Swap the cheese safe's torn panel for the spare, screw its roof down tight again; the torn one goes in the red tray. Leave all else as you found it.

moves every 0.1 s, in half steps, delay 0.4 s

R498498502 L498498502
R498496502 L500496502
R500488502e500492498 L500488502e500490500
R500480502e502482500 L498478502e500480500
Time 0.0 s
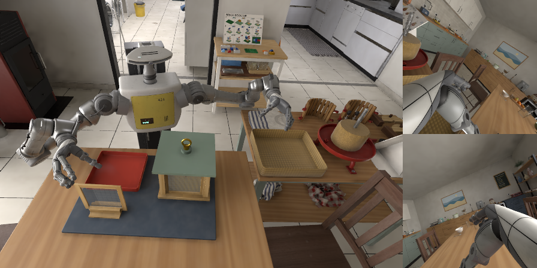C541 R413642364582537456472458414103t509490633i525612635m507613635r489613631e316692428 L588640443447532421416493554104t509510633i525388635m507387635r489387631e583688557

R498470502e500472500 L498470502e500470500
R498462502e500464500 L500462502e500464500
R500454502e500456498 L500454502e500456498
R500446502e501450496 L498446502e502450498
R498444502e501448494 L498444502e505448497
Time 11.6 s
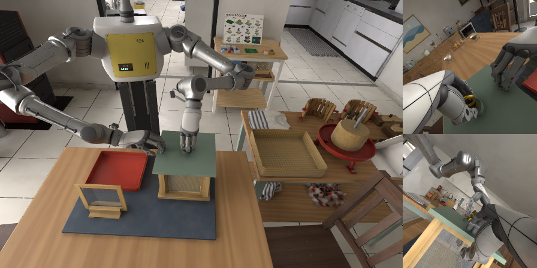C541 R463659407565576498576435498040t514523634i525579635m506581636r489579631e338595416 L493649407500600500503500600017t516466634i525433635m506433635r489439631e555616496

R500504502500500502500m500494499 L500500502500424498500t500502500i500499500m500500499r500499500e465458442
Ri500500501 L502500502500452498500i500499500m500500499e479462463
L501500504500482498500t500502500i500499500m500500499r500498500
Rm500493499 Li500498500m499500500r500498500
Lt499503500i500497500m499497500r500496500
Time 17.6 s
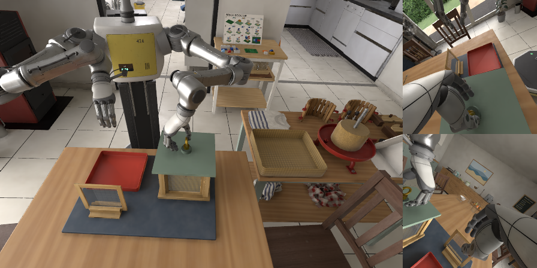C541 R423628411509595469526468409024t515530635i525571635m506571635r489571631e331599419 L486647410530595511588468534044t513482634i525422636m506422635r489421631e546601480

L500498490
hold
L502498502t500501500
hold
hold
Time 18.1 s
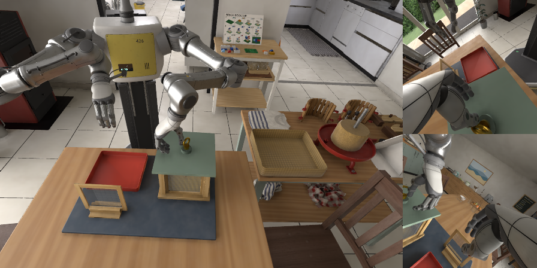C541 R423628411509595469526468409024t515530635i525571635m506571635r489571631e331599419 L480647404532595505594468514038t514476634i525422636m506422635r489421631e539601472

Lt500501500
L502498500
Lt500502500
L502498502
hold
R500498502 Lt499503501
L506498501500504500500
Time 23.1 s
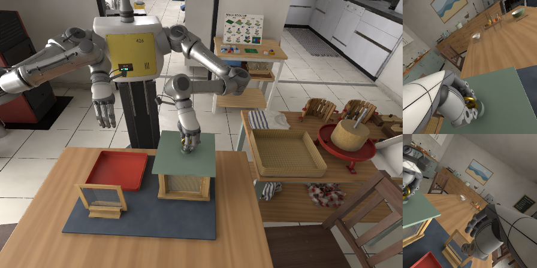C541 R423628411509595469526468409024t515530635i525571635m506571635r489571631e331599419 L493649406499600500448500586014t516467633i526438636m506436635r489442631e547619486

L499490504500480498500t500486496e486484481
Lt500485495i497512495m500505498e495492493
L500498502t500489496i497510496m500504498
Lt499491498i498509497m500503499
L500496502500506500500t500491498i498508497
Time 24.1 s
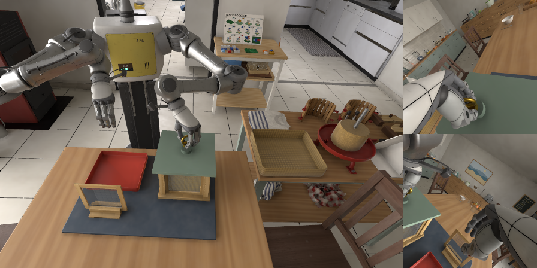C541 R423628411509595469526468409024t515530635i525571635m506571635r489571631e331599419 L493647406500600500421500562015t515469633i525439635m506437635r489442631e542611477

L502498502500578502500t500483495
L500498502500578502500t500484495
L500498502500576502500t500484495
L500496502498576502500t500484495
L501492504498568502500t500484495
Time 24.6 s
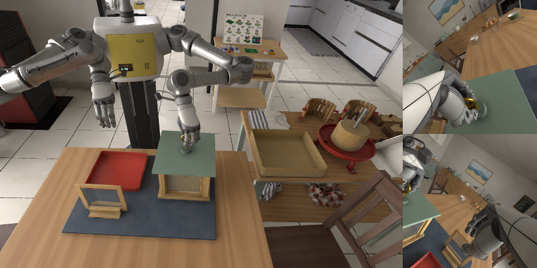C541 R423628411509595469526468409024t515530635i525571635m506571635r489571631e331599419 L493645407500600501463500593015t515469633i525439635m507437635r489442631e552604487

L505480507498542502500t500484495
L517474516496520499500t500484495
L541484541493516493500t500484495
L563500562490522488500t500484495
L572506574489526485500t500484495e540470594
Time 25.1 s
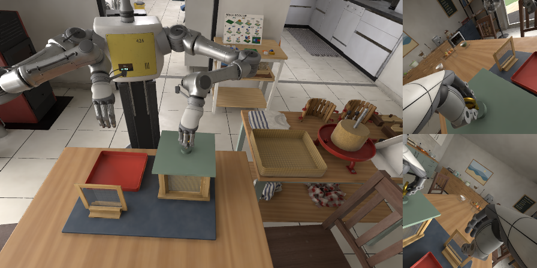C541 R423628411509595469526468409024t515530635i525571635m506571635r489571631e331599419 L493645407501600500530500595015t516468633i525439635m507436635r489442631e559600498

L576508575489528485500t500484495
L577508573491528486500t500484495
L577510573491528486500t500484495
L575510573489528485500t500484495
L575512573489526485500t500484495
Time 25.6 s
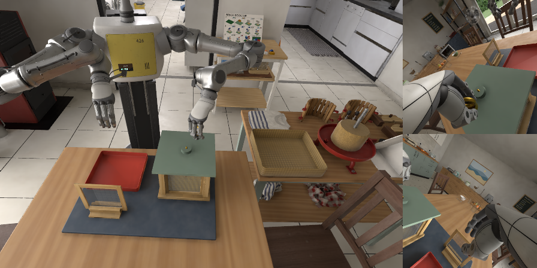C541 R423628411509595469526468409024t515530635i525571635m506571635r489571631e331599419 L505642418508599492550503587015t516468633i525439635m507436635r489442631e567593515

L575518573493526486500t500484495
L570532568496526489500t500484495
L556556555501522496500t500484495
L541578537508516502500t500484495
L525592519515508507500t500484495
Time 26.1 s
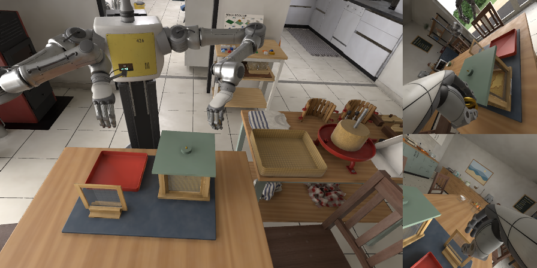C541 R423628411509595469526468409024t515530635i525571635m506571635r489571631e331599419 L527645437518596478571503571015t516468633i525439635m507436635r489442631e570581544

L511600506518504510500t500484495
L502602500520502510500t500484495e509560447
L500602500520500512500t500484495e505562444
L498598498520500512500t500484495
L498594498518500510500t500484495
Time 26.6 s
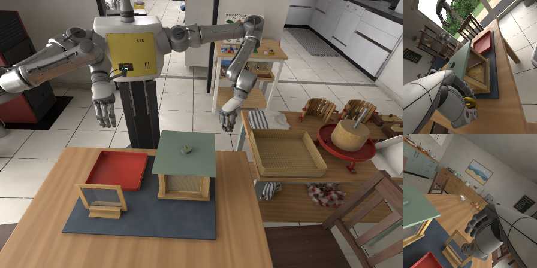C541 R423628411509595469526468409024t515530635i525571635m506571635r489571631e331599419 L541662449515596477582501558015t516468633i525439635m507436635r489442631e570580552

L500580498515500507500t500484495
L500568500509500506500t500484495
L498550502t500484495
L498538502502500500500t500490497i498508497m500503499
L498524502t500498500i500502500m500501500
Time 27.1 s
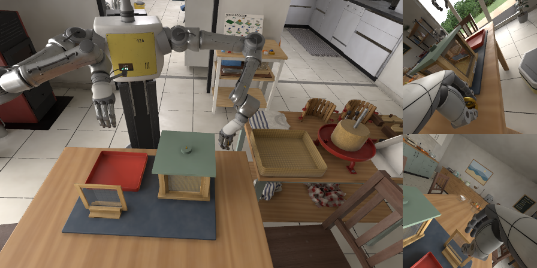C541 R423628411509595469526468409024t515530635i525571635m506571635r489571631e331599419 L541690449503600495582500557015t516468633i525439635m507436635r489442631e571597539

L498516502t500501500i500499500m500499500
Lr500499500
Li500499500m500499500r500498500
Lt500500499i500499500m500499500r500498500
Lt500503500i500496500m500496500r500496500
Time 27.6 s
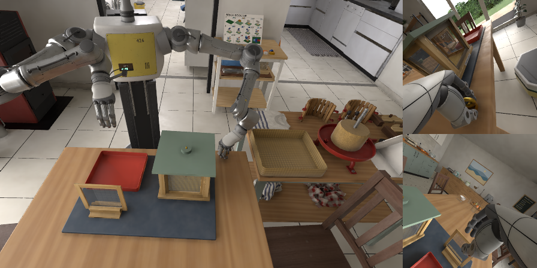C541 R423628411509595469526468409024t515530635i525571635m506571635r489571631e331599419 L541704449500600500582500557016t515469633i525438636m507436635r489442631e570607534

Lt499508500i500488499m500489499r500491500
Lt498510501i499482500m500487500r500486500
L496496501t499509501m500490500r500483500
Lt499504500i500494500r500489500
L496498499t500500501i500499500r500494500
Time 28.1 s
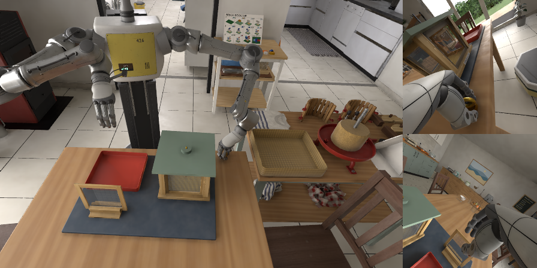C541 R423628411509595469526468409024t515530635i525571635m506571635r489571631e331599419 L541705449500600500582500557019t515471633i526437636m507434635r489440631e570608534

L498498500t500498500r500498500
hold
hold
L498484502t500499500
L498466502e504476503
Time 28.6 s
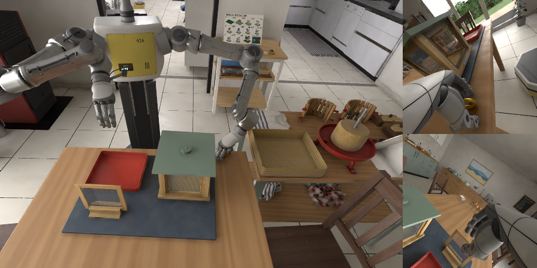C541 R423628411509595469526468409024t515530635i525571635m506571635r489571631e331599419 L541705449500600500582500557046t513481634i525419635m507420635r489420631e570608534

L498440502498500500500e505462505
L498416502496500497500
L495398503491500494500
L495390505484500489500
L495386505480500486500
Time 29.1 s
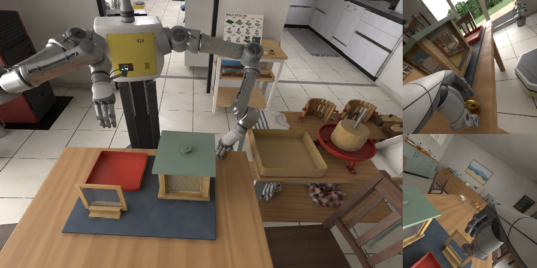C541 R423628411508595469526468409024t515530635i525571635m506571635r489571631e331599419 L541701449500600500582500557044t514479634i525419635m507420635r489419631e570605535

L495386505478500487500
L495388505478500487500
L493390503480500488500
L482394490484498490500
L464404474489498494500
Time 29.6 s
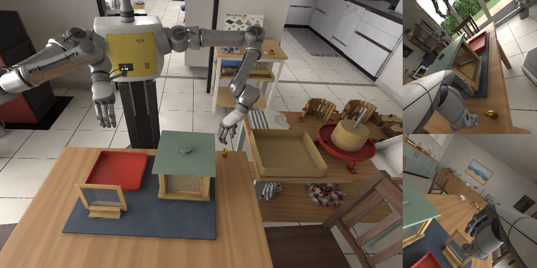C541 R423628411509595469526468409024t515530635i525571635m506571635r489571631e331599419 L541673449509599487582500557044t514479634i525419635m507420635r489419631e571588545

L445430452498496502500e505506458
L428462434508496510500e509528416
L420484424515496515500
L416492423517494518500
L415494425517494518500
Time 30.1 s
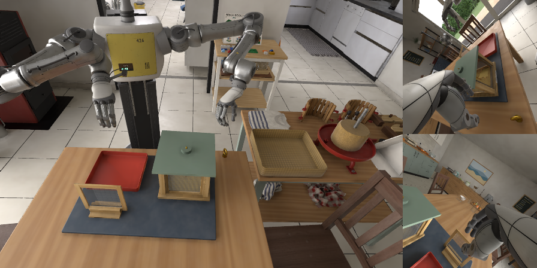C541 R423628411509595469526468409024t515530635i525571635m506571635r489571631e331599419 L537647447518595473582501558044t514479634i525419635m507420635r489419631e569574554

L417496428515494515500
L420496430515496515500
L427496436513496515500
L438496446512496513500e470518416
L446498454510496510500e471514433
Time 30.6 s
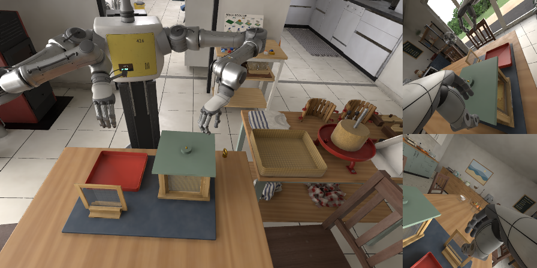C541 R423628411508595469526468409024t515530635i525571635m506571635r489571631e331599419 L514642425505599488578504562044t514479634i525419635m507420635r489419631e569584528

L456498464506496509500e475512442
L467500473505498507500
L477500481503498505500
L488504491
L494502499
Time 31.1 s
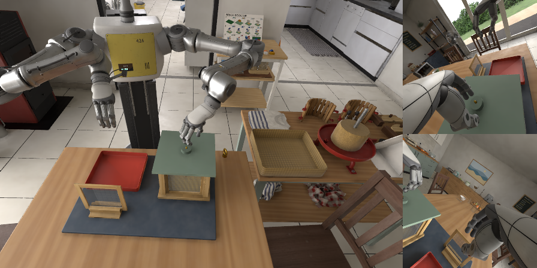C541 R423628411509595469526468409024t515530635i525571635m506571635r489571631e331599419 L498642411494600500575504566044t514479634i525419635m507420635r489419631e562590504

L498500502
hold
hold
hold
hold
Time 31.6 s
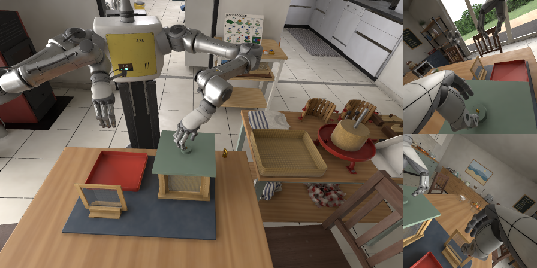C541 R423628411509595469526468409024t515530635i525571635m506571635r489571631e331599419 L492643406490599503574505567044t514479634i525419635m507420635r489419631e559592498

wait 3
L499500504
hold
hold
L500512502
L502528502
L501540504
L499542504t500499500i500502500m500502500r500502500
L500534502t501495500i500505500m500505500r500505500
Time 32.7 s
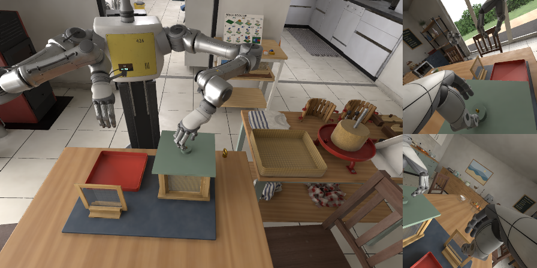C541 R423628411509595469526468409024t515530635i525571635m506571635r489571631e331599419 L493643407490599503574505567044t514479634i525419635m507420635r489419631e559592498

L500520502i500505500r500505500
L500508502t501496500i500505500m500505500r500505500
Lt500501500i500501500m499500500r500505500
Lt501491498i499505499m500503499
Lt502481495i499510497m500505498
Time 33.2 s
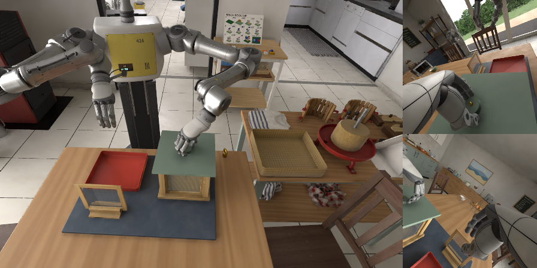C541 R423628411509595469526468409024t515530635i525571635m506571635r489571631e331599419 L493653407490599503574505567040t514477634i525421635m507422635r489421631e559597498

L499504504t502474493i499514496m500507498
Lt502476494m500507498
Lt502476494i498514497m500508498r500501500
Lt502477494
Lt501477493i498515496
Lt501477493
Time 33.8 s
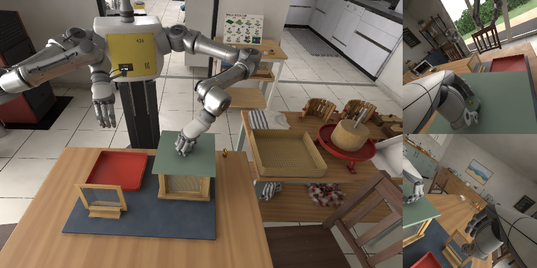C541 R423628411509595469526468409024t515530635i525571635m506571635r489571631e331599419 L493653407491600503574505567033t515473634i525424635m507424635r489429631e559598498

Lt501477493
Lt501477493
L497502504t501477493
L497492504t501477493
L497480504t501477493
L498460502t501477493
L498444502t501477493
L498442502t501477493e497472493
L498454502t501477493e497476493
L500470502t501477493e497486493
L500480502t501477493e497494493
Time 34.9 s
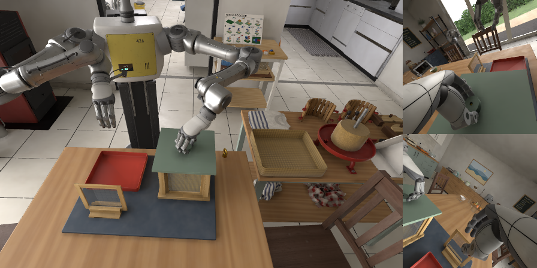C541 R423628411509595469526468409024t515530635i525571635m506571635r489571631e331599419 L493649407490599503574505567033t515473634i525424635m507424635r489429631e559596498

Lt501477493e497500493
Lt501477493
Lt501477493
Lt501477493
R501500504 Lt500477493m500508497
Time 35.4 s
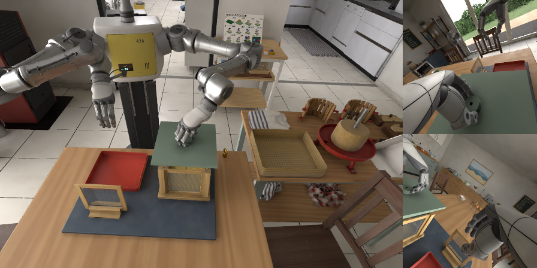C541 R423628411509595469526468409024t515530635i525571635m506571635r489571631e331599419 L493640407490599503574505567033t515473634i525424635m507424635r489429631e560591498

R515500507502502500500e524490493 L503494496t500477494
R536502512504504499500e546472483 L509494488t500477493
R566506518508506500500e584458477 L520496472t500477493
R589510523512508502500e615444475 L529498459t500477493e484504470
R603510525514510503500e632436482 L538496447t500477493
R605508528514510503500e632432495 L541494441t500477493
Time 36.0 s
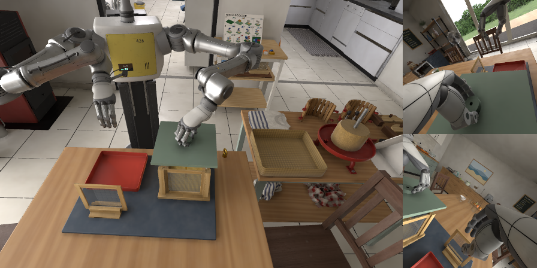C541 R424628411508595469526468409024t515530635i525571635m506571635r489571631e333598418 L493640406490599503574505567033t515473634i525424635m507424635r489429631e559591498

R605510528514510501500e625436506 L541496441t500477493
R603508527514510501500e621438517 L539494441t500477493
R603508527514510501500e614448524 L539494441t500477493
R603510527514510501500e607476526 L539496441t500477493
R601510525514510501500 L536494444t500477493
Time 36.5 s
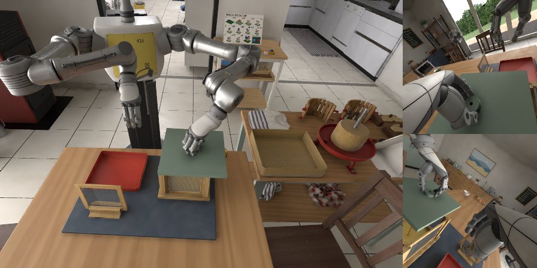C541 R447631417504598479519479404024t515530635i525571635m506571635r489571631e363583413 L502640394490599503574505567033t515473634i525424635m507424635r489429631e555592491

R597514524515508499500 L529494451t500477493
R587520524513508499500 L522494464t500477493
R573528521508506500500 L515494475t500477493
R548540516506504499500 L510494484t500477493
R527548510 L506494489t500477493
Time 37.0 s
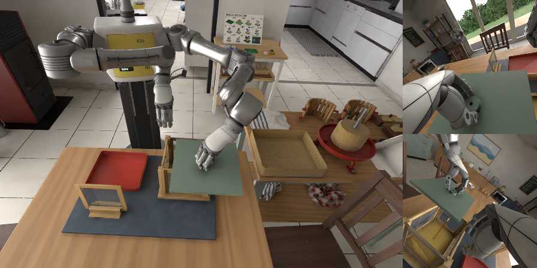C541 R476635424500600492509492401024t515530635i525571635m506571635r489571631e395572420 L513640378489599503574506567033t515473634i525424635m507424635r489429631e545594478

R507546504 L501494494t500477493
R500536502500500498500 Lt500477493
R496524501 Lt499477493
R495514503 Lt499477493
R497504504 Lt499477493
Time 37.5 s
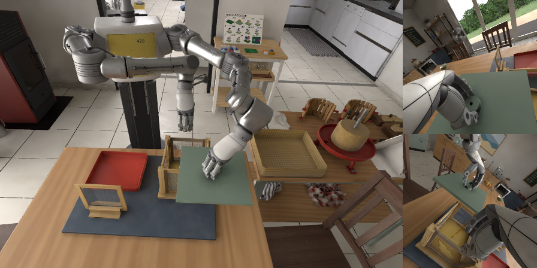C541 R494644429499600500503500400024t515530635i525571635m506571635r489571631e412580427 L519640370490599503574506567033t515473634i525424635m507424635r489429631e537593471

Lt499477493
Lt499477493
Lt499477493
Lt499477493
Lt499477493
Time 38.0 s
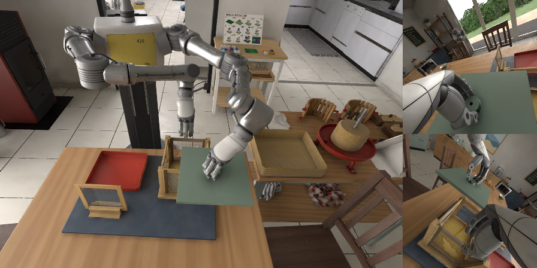C541 R494651429500600500503500400024t515530635i525571635m506571635r489571631e412584427 L519640370490599503574505567033t515473634i525424635m507424635r489429631e537593470

Lt499477493
Lt499477493
Lt499477493
Lt499477493
Lt499477493
Lt499477493
R496498501 L495494505t499477493
L493492505t499477493
Lt499477493
Lt499477493
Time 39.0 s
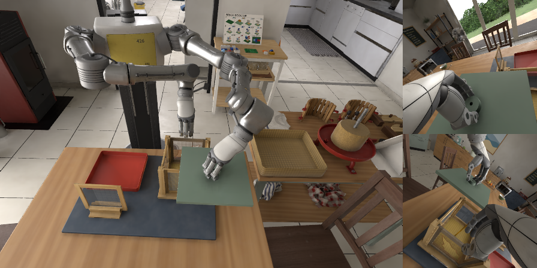C541 R494651429500600500503500400024t515530635i525571635m506571635r489571631e412584427 L519640370490599503574505567033t515473634i525424635m507424635r489429631e537593470

Lt498477493
Lt498477493
R496504501e498518498 Lt498477493
R495518503e500526498 Lt498477493
R495534503t501505499i500498500m500497500r500496500e502528500 Lt498477493
R496544501t501506499i500497500m500495500r500495500 Lt498477493
R496540501t501505500i500496500m500495500r500495500 Lt498477493
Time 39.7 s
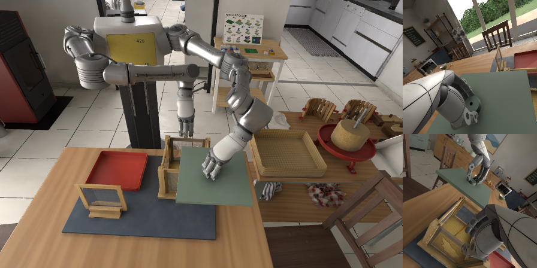C541 R494651429500600500503500400024t515530635i525571635m506571635r489571631e412584427 L518640370490599503574505567033t515473634i525424635m507424635r489429631e537593470

R496526501t500503500i500496500m500495500r500495500 L497492504t498477493
R495514503t500503500i500496500m500495500r500495500 Lt498477493
Rt501504500i500496500m500495500r500495500 Lt498477493
Ri500496500m500495500r500495500 Lt498477493
Rt501503500i500496500m500495500r500495500 Lt498477493
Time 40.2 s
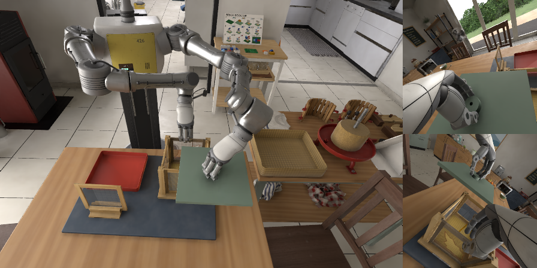C541 R493659429500600500503500400015t516536634i525568635m506566635r489567631e412590426 L518640370490599503574505567033t515473634i525424635m507424635r489429631e537593470

Rt501504500i500496500m500500499r500495500 Lt498477493
Rt500499500i500496500m500500499r500499500 Lt498477493
R497490504t500501500i500499500m500499499r500498499 Lt498477493
R497478504t501506498i499498499m500497499r500497499 Lt498477493
R497460504t501512496i499495498m500495499 Lt498477493
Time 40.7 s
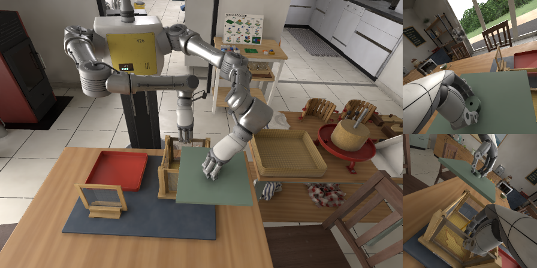C541 R493662429500600500503500400004t517540634i525562635m506559636r489559632e412591427 L518640370490599503574505567033t515473634i525424635m507424635r489429631e537593470

R497438504t502515495i499493497m500495498r500497499 Lt498477493
R497420504t501514495r500496498 Lt497477493
R498404502t501514495m500495498 Lt497477493
R498398502t501514495e494426507 Lt497478493m500508497
R497400504t501514495r500497499e494428509 Lt497478493
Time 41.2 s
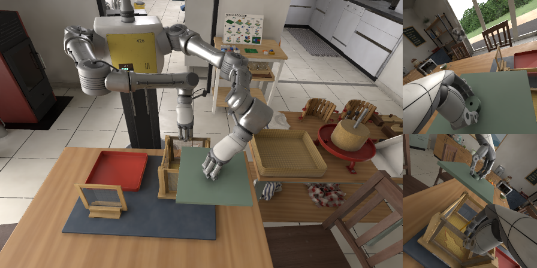C541 R493659429500600500503500400003t517540634i525560635m506559635r489558632e412588426 L518640370490599503574505567033t515473634i525424635m507424635r489429631e537593470

R498410502500500500500t501514495e494442509 Lt497477493
R498424502t501514495 Lt497477493i499514496
R498438502t501514495 Lt497477493
R498450502t501514495 Lt497477493
R498464502t501514495 Lt497477493
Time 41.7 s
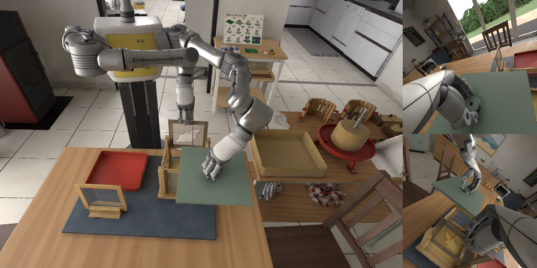C541 R493633429500600500503500400001t517541634i525559635m507558635r489557632e410571427 L518640370490599503574505567033t515474634i525425635m507425635r489429631e537593470

R498474502t501514495 Lt497477493
R495484503t501514496 Lt497477493
Rt501513496 Lt497477493
Rt501513496 Lt497477493
Rt501513495i499493497 Lt497477493
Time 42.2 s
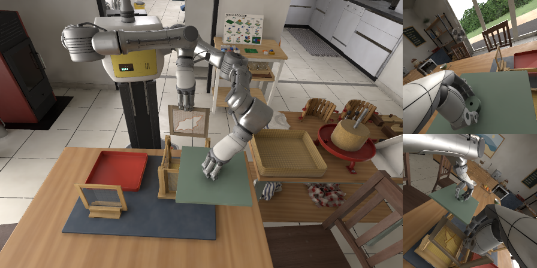C541 R493618429500600500503500400001t517541634i525560635m507558635r489556632e409562429 L518640370490599503574505567033t515474634i525425635m507425635r489429631e537593470

R498498502t501514495 Lt497477493
R488498498t501513495 Lt497477493
R473498492498498500500t501513495 Lt497477493
R446500483496498499500t501513495 Lt497477493
R420500471494498501500t501513496m499495498 Lt497477493
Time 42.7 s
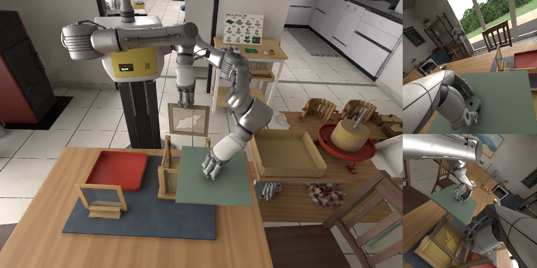C541 R493616429500600500503500400001t517542634i525560635m507558635r489556632e409561430 L518640370490599503574505567033t515474634i525425635m507425635r489429631e537593470

R401500463492498500500t501513496 Lt497477493
R396502462490498500500t501513496e405504466 Lt497477493
R396502462491498502500t501514495 Lt497477493
R396502462491498502500t501514495 Lt497477493
R396502462491498502500t501514495 Lt497477493
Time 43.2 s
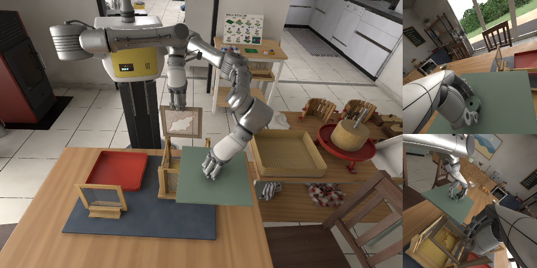C541 R486617426500600498504498400001t517542634i525560635m507558635r489556632e399560425 L518640370490599503574505567033t515474634i525425635m507425635r489429631e537593470

R396502462491498502500t501513495m500495497 Lt497477493
R396508462491498502500t501513495 Lt497477493
R397518466489498502500t501513496 Lt497477493
R401536475487498501500t501513496 Lt497477493
R411556486485498501500t501514496 Lt497477493
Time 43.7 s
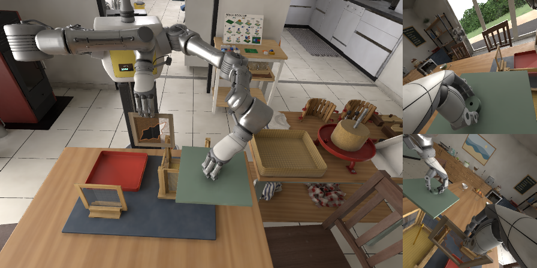C541 R456618413500599488507488401001t517542634i525560635m506558635r489556631e372559418 L518640370490599503574505567033t515474634i525425635m507425635r489429631e537593470

R425576497484500501500t501514495 Lt497477493
R443590509484500501500t501514495 Lt497477493
R456598515485500501500t501513495 Lt497477493
R461600519485500501500t500513496 Lt497477493
R465600521485502501500t500513496 Lt497477493
